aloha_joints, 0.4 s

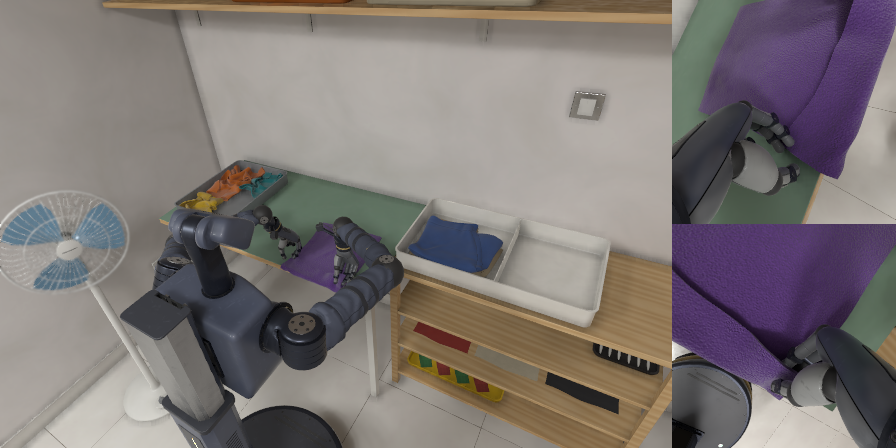R joints 84 12 -95 71 90 -84 59, 514 -5 783, -67 0 -75, 75 0 -67, 0, tips 15 39 125, 22 53 126, 3 50 126, -13 47 122, -27 49 109. L joints 55 52 -58 99 69 -71 4, 544 240 783, -16 12 -98, -78 59 20, 21, tips 15 -29 124, 23 -65 125, 6 -65 125, -10 -41 64, -21 -39 59. Torso joints 582. Base. Camera -376 -684 1880, 64 47 -60, 53 -84 -9
[0.963, 0.907, -1.009, 1.730, 1.198, -1.242, 0.062, 0.22, 0.015, -0.029, 0.124, 0.023, -0.065, 0.125, 0.006, -0.065, 0.125, -0.010, -0.041, 0.064, -0.021, -0.039, 0.059, 1.460, 0.211, -1.663, 1.243, 1.579, -1.467, 1.031, 0.00, 0.015, 0.039, 0.125, 0.022, 0.053, 0.126, 0.003, 0.050, 0.126, -0.013, 0.047, 0.122, -0.027, 0.049, 0.109, 0.582, 0.000, 0.000, 0.000]

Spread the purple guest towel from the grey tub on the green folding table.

[0.959, 0.938, -0.990, 1.762, 1.205, -1.231, 0.081, 0.46, 0.015, -0.018, 0.124, 0.024, -0.083, 0.125, 0.006, -0.076, 0.125, -0.010, -0.040, 0.066, -0.021, -0.039, 0.059, 1.460, 0.211, -1.663, 1.244, 1.579, -1.468, 1.032, 0.00, 0.017, 0.058, 0.118, 0.021, 0.044, 0.123, 0.004, 0.044, 0.124, -0.013, 0.047, 0.122, -0.027, 0.049, 0.109, 0.582, 0.000, 0.000, 0.000]
